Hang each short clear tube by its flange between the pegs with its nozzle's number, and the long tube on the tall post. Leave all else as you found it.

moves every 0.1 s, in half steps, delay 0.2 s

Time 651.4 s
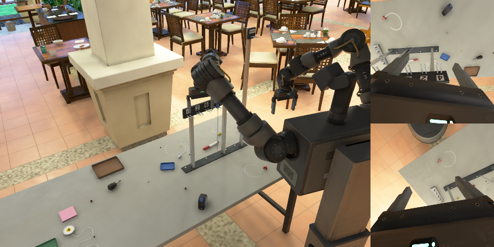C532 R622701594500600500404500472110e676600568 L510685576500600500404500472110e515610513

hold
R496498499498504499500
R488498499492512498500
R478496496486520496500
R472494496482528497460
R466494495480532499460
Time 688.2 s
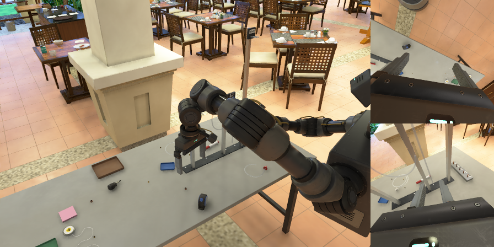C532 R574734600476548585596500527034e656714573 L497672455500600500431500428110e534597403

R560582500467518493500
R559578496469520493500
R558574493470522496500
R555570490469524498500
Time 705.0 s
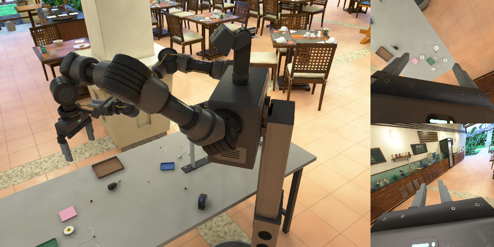C532 R371663567404497529529500596030e471624597 L403645446500600500468500405110e459570415

hold
hold
hold
hold
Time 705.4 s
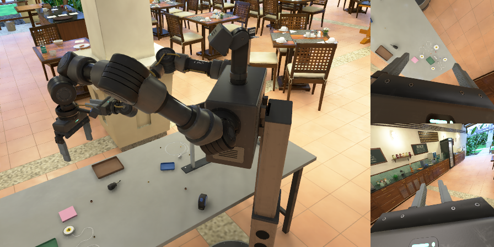C532 R371662567404497529529500596030e470624598 L403645447500600500468500405110e459570415

hold
hold
hold
R502498501
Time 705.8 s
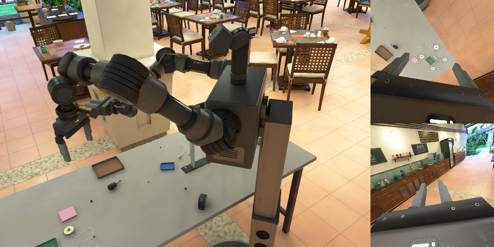C532 R371663567404497529529500596030e470624598 L403645446500600500469500405110e459570415

hold
L500500500
R504506501499498498500
R515520504498494491500
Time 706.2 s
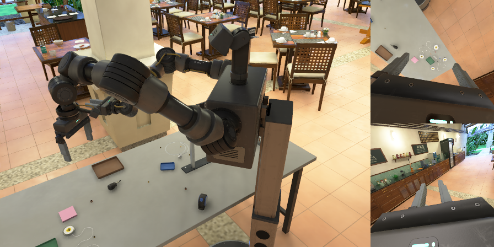C532 R371662567404497529529500596030e470624597 L403645446500600500469500405110e459570415

R530536510496488484500
R545552517496482478500
R554564521495480474504
R558572524494478469500e533482563
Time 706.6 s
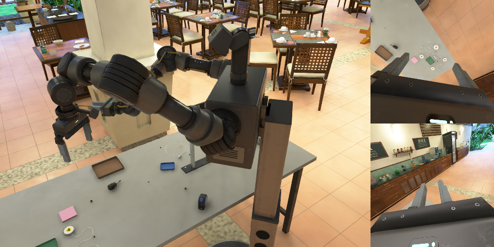C532 R376669568403507521522499598030e472622604 L403645446500600500469500405110e459570415

R560576529494478467500e537504577
R562578531496478468500e547532594
R563582536499480466500e555556600
R565584543499480466500e556554590
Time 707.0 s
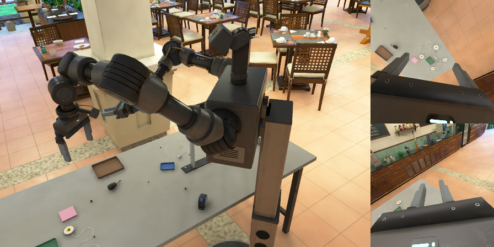C532 R389684573404528507507500600034e480622619 L403645446500600500469500405110e459570415

R566584547499482465500e555534573
R565584549501482467500e548524559
R565584549503484468500e551532556
R565586549503484468500
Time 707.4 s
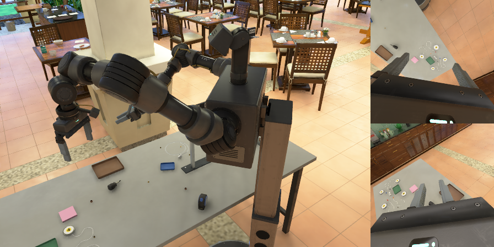C532 R402701583414550495494500600034e491630635 L403645447500600500469500405110e459570415

R565586551505482466500
R567586552505480468500e545530539
R568584548506478471500
R571586544506478471500
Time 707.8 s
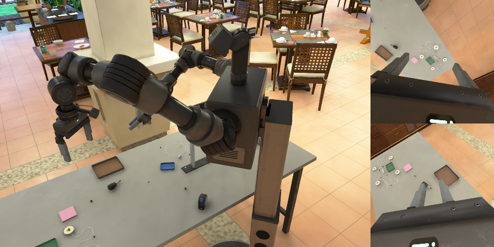C532 R415719593428568487481499598034e500636643 L403645446500600500469500405110e459570415

R569584542508476471500e530528521
R572586540509474474500e528532518
R570586540509472474500e522532512
R570584538511472474500e517536507
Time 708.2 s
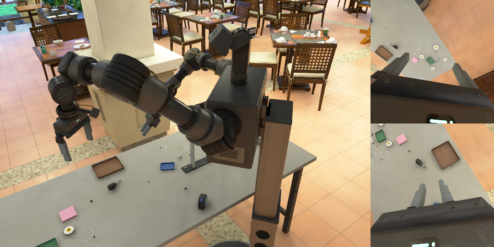C532 R430736602446582480465499594034e507643648 L403645446500600500469500405110e459570415

R574584539513474475500
R576584540513474475500e510538501
R578584540515474475500e505536497
R578582540517476476500e502536494
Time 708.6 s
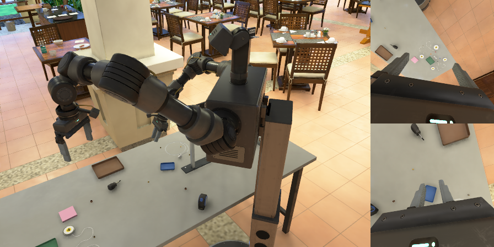C532 R444754610465591479447500585034e510650649 L403645446500600500469500405110e459570415

R579578538520478474500e500536492
R581574539521482475500e497536489
R577568538521484477500e497542487
R570560534520486479500e499538487
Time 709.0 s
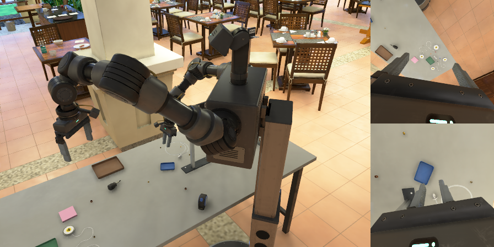C532 R460770618485598487435500576034e510658648 L403645446500600500469500405110e459570415

R559550529517490482500
R546538521514492485500
R531526517509496490500
R517512507505498495500
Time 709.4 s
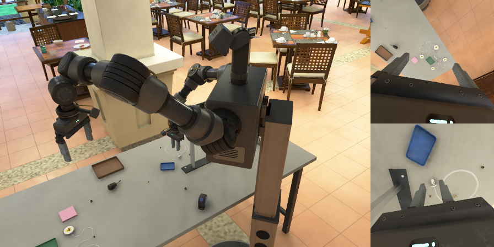C532 R472780623497600497429500571034e510663646 L403645446500600500469500405110e459570415

hold
hold
R500500500
hold
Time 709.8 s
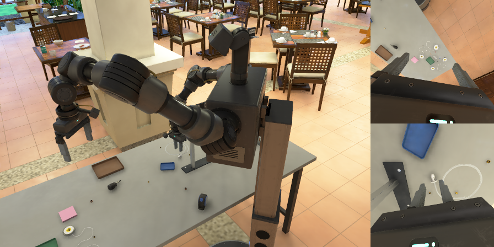C532 R475782625500600501428500570034e509665645 L403645446500600500469500405110e459570415

hold
R499518502501498498500
R499538502501496498500
R500550500501496498500e500546479
R502550501502498499500e501548480
R501548502
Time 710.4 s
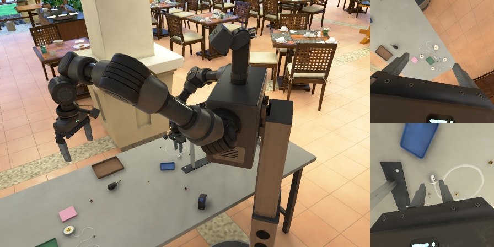C532 R475787625501600501427500568034e508670642 L403645446500600500469500405110e459570415

R501544502
R502534501500500500500
R500526500
R500514500
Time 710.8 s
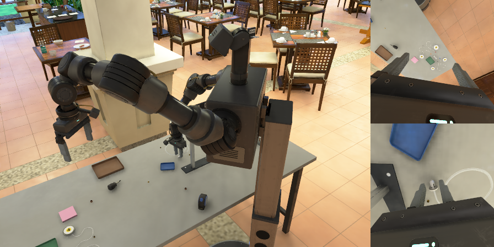C532 R475796625502600502427500568034e507677638 L403645446500600500469500405110e459570415

hold
hold
R500500500500500500466
hold
hold
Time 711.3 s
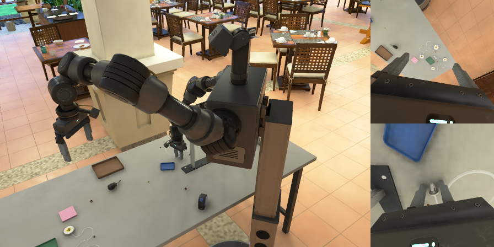C532 R475799625502600502427500568034e507679637 L403645446500600500469500405110e459570415

hold
hold
hold
hold
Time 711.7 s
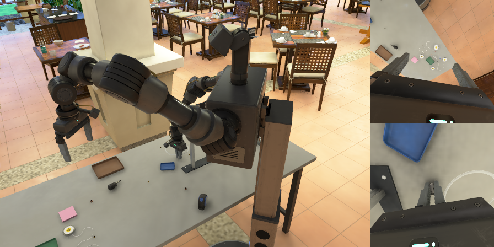C532 R475799625502600502427500568011e507679637 L403645446500600500469500405110e459570415

hold
R492474506498502501500
R485448510497506503500
R477422516495508505500
R474408518494510507500
R469396521494510507500
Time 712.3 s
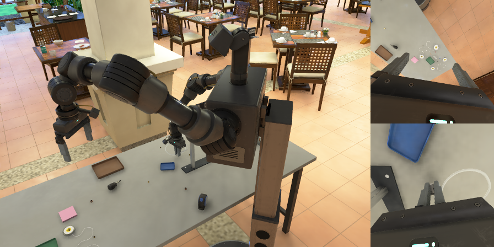C532 R473792626501600500428500570011e508675639 L403645446500600500469500405110e459570415

R468394520492510506500
R466392520492512508500
R468390518492512508500
R469390516493512509500
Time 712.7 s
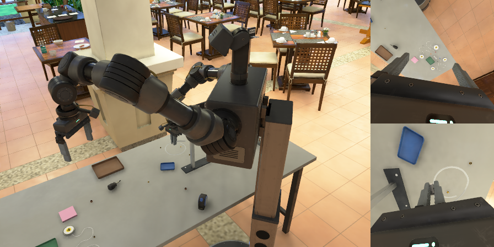C532 R466769631494600495434500575011e514659650 L403645446500600500469500405110e459570415

R469390516493512509500
R467388514491512510500
R468388512491510510500e524438517
R466388509493510511500
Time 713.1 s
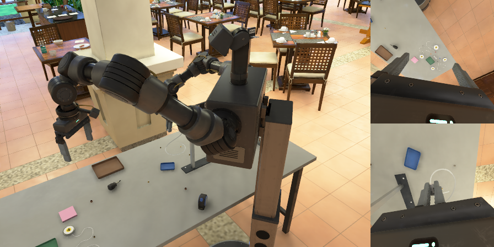C532 R459746634487599491441500581011e520647655 L403645446500600500469500405110e459570415

R466388509493510511500
R467390506492512512500
R468386504490512514500
R469386500490512514500
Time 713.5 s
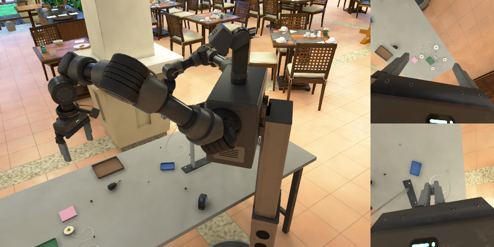C532 R452723636478597487448499585011e524636658 L403645446500600500469500405110e459570415

R471386498492510514500
R471386494491510516500
R470384490491512518500e520456501
R471386484491512518500
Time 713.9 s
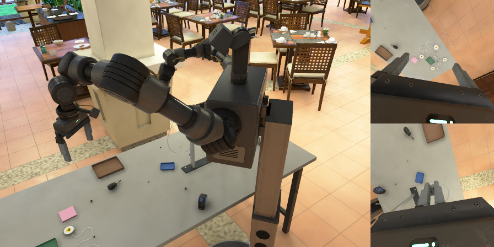C532 R446700636466593483454500589011e529628659 L403645446500600500469500405110e459570415

R473384476490510520500
R475386468489510524500
R478390461489510526500
R478392452491510526500
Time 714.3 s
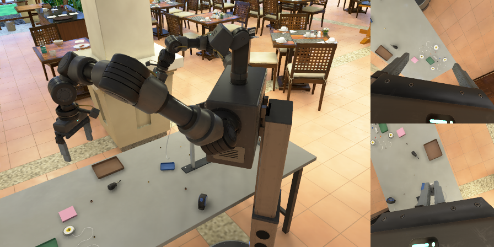C532 R441679632454587481461500592011e532622659 L403645446500600500469500405110e459570415

R479396442491510526500
R477404432491508525500
R475410425491508525500e491468489
R475418416492508523500
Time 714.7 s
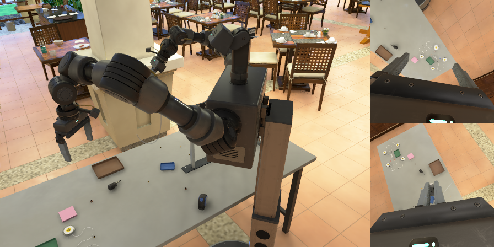C532 R436655620436574479468499595011e536616659 L404645446500600500469500405110e459570415

R477426411494510521500
R475434404495508519500
R474442399495508519500
R474452398495508517500
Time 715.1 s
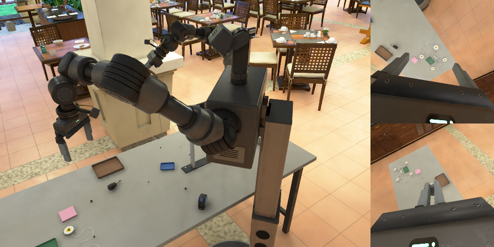C532 R431640602424562480475499597011e529609655 L404645446500600500469500405110e459570415

R475456394496508515500
R476464392496506514500e429444435
R476470390499506512500
R477476388499506510500
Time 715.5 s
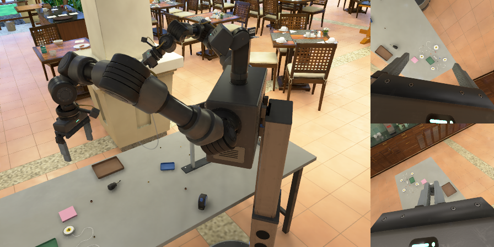C532 R426631581417553483480500598011e515600645 L403645446500600500469500405110e459570415

R477480386497506510500
R475482387497506510500
R474484391499506510500
R471484393499506510500e444456381
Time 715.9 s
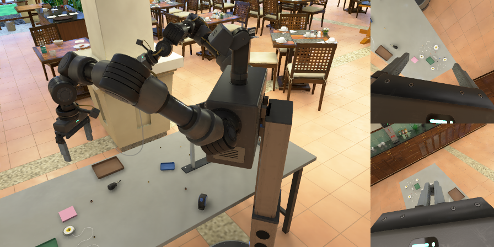C532 R421627558413547486484500599011e500589626 L403645446500600500469500405110e459570415

R466484395499506510500
R465480408499506510500e466468391
R465480422499506510500e481466402
R469482446499506510500e492472425
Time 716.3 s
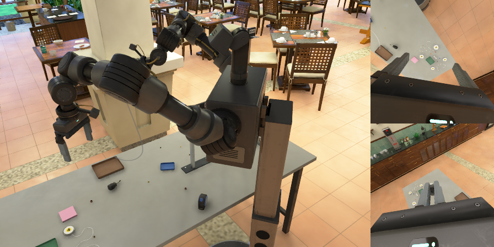C532 R414624537410541489488500599011e490582603 L403645446500600500469500405110e459570415

R475486464498504508500e491486448
R486490484498502506500
hold
hold
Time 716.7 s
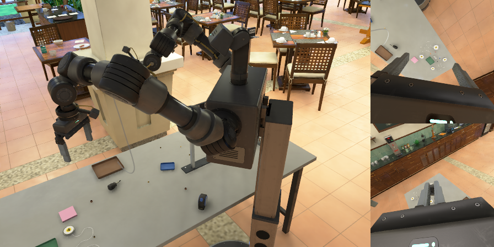C532 R409621528407536492492500600011e488578591 L403645446500600500469500405110e459570415

hold
hold
B500500500
B497500500
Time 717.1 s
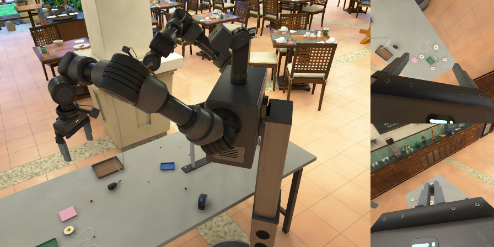C532 R409620529407536492491500600011e488578591 L403645446500600500469500405110e459570415

B491500500
B482500502
B472500506
B463499511
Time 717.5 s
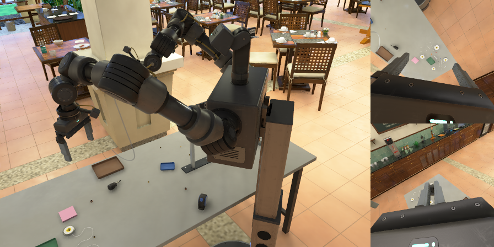C532 R412621530407536494493500600011e494578591 L405646448501600500467500406110e461570415

R514494494 B455499513
B448498511
B442498510
B438498508
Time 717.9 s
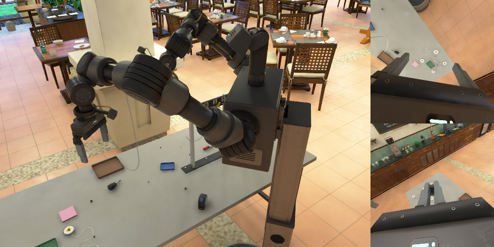C532 R431621523407536493493500600011e511578585 L424645441500600500467500406110e479570409

B434497506
B431497505
B430497502
B431498499
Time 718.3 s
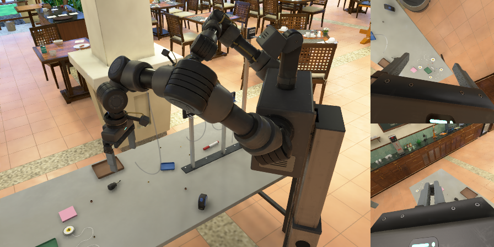C532 R457621512407536492491500600011e536578574 L451645430500600500469500405110e507570398

B432498498
B433498497
B437498497
B442498496
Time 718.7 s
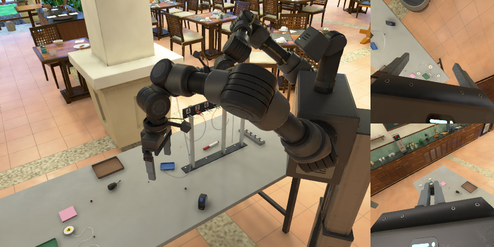C532 R485620502407536492491500600011e564578565 L480645420500600500469500405110e535570389

B449499496
B457499496
B463499497
B472499498
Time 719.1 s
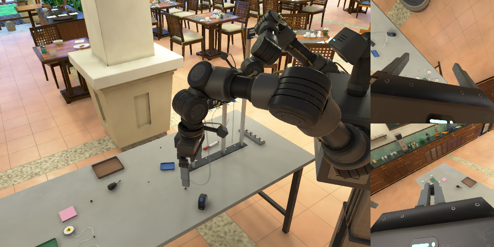C532 R508620495407535492491500600011e586578558 L502645413500600500469500405110e557570382

B481499497
B491499497
B497499496
B500499491
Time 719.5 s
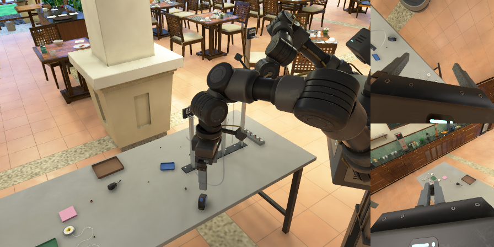C532 R516620493407535493492500600011e595578556 L510645411500600500468500405110e564570380

B501499483
B500499473
R505498504 L503498503 B500499463
L505496504 B500499452
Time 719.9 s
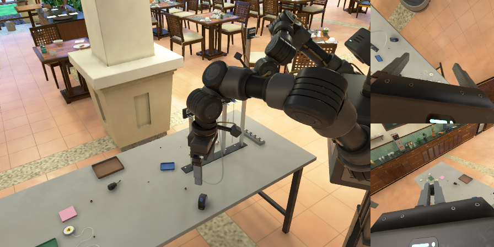C532 R516621501407536497497500600011e599578559 L506645419500600500463500407110e560570385

R504498507 B500499444
L500500508 B500499438
B500499431
B500499426
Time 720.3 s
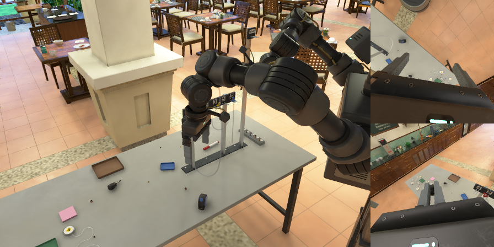C532 R525620525407536513513500599011e615578569 L501645446500600500449500414110e548570403

L502498501 B499499423
B499499420
B499499419
R504498501 B500499418
